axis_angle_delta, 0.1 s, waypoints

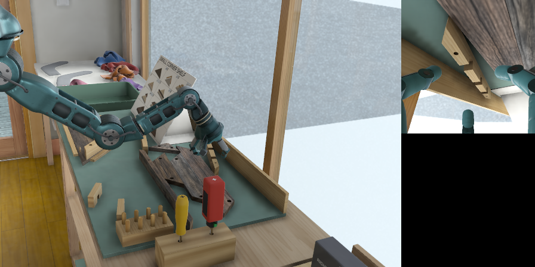R 714 -6 97, 36 45 -82, -46 85 26, 84, tips 0 -50 152, 44 25 152, -44 25 152. Base. Camera 116 -1228 725, 38 84 -39, 92 -39 4

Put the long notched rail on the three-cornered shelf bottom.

position: 0.3 0.8 -0.3; rotation: -0.49 0.02 0.87 9.1; gripper: 7.1; thumb: 0.0 0.6 0.0; index: -0.8 -0.5 0.0; middle: 0.8 -0.5 0.0
base: 0.0 0.0 0.0
